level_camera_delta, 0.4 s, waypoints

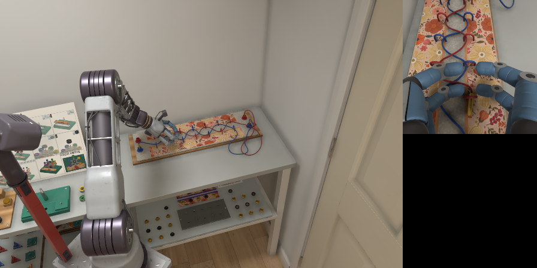R -171 1024 1147, 69 70 17, 26 -2 -97, 16, tips 18 -16 131, 18 16 131, -18 16 131, -18 -17 131. Camera 1082, -3 66 75, 100 5 0

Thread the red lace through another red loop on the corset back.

R478501495500500500500t500500500i500500500m500500500r500501500
